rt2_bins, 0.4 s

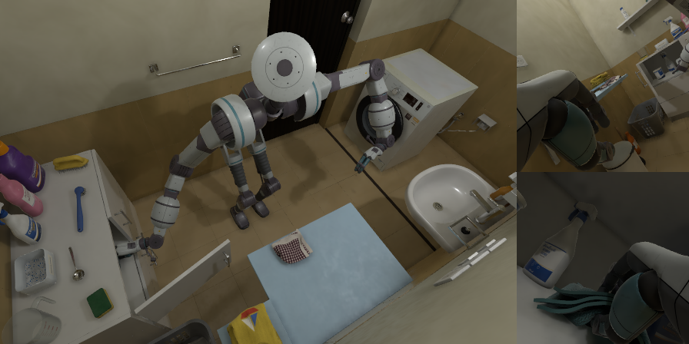R 51 -952 540, -23 -79 -57, -14 -55 82, 27, tips 22 36 152, 30 82 154, 6 85 153. L 413 506 766, 15 -63 -76, -21 74 -65, 24, tips 21 -36 153, 30 -80 154, 6 -81 154. Base. Camera 813 -607 2055, -45 36 -82, 55 83 6

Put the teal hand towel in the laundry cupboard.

0 143 125 128 128 128 128 195 127 125 129 128 130 129 128 128 129 128 128 128 128 128 128 203 128 128 128 128 128 128 128 128 128 128 128 128
